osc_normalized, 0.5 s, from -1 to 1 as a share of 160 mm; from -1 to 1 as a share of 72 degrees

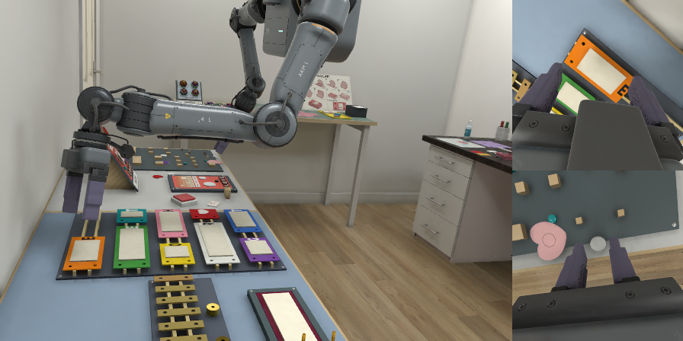R 138 -419 861, 43 0 -90, 0 -100 0, 33. L 566 390 926, 13 30 -95, 45 -87 -21, 94. Base. Camera 475 1273 1276, -27 -92 -27, -96 25 10

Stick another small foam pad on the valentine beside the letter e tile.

[0.061, 0.002, -0.127, 0.000, 0.000, 0.000, 0.30, 0.000, 0.000, 0.000, 0.000, 0.000, 0.000, -1.00, 0.000, 0.000, 0.000]
